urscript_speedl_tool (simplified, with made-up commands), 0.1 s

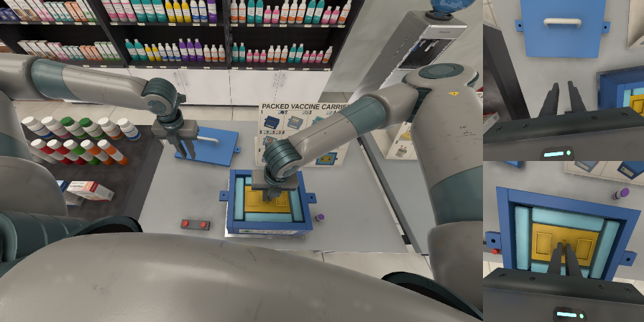R 95 572 201, 0 100 -1, 100 0 -2, 9. L -204 516 351, 0 100 0, 100 0 -3, 23. Base. Camera 694, 0 85 53, 100 0 0

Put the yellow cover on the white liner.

right: speedl(in_tool([-0.001, 0.001, 0.005, 0.00, 0.00, 0.00]), a=5)
right: rq_move(254)
left: speedl(in_tool([0.000, 0.000, 0.000, 0.00, 0.00, 0.00]), a=5)
left: rq_move(208)
set_base([0.000, 0.000, 0.00])
